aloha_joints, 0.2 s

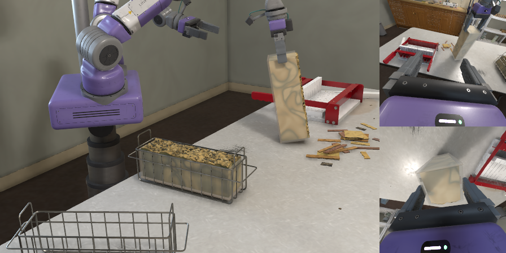R joints -32 59 -62 59 29 70 4, 620 -183 298, 16 -7 -99, 32 95 -1, 90. L joints 12 10 -15 141 107 54 11, 445 178 330, 78 -57 -25, -61 -79 -6, 94. Torso joints 222. Camera 122 -1645 629, 12 93 -35, 99 -14 -4
[0.209, 0.174, -0.259, 2.458, 1.864, 0.939, 0.193, 1.00, -0.555, 1.038, -1.081, 1.027, 0.504, 1.215, 0.070, 0.96, 0.222]

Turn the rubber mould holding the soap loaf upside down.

[0.211, 0.172, -0.261, 2.462, 1.861, 0.944, 0.191, 1.00, -0.504, 1.071, -1.102, 0.848, 0.518, 1.377, 0.261, 0.85, 0.223]
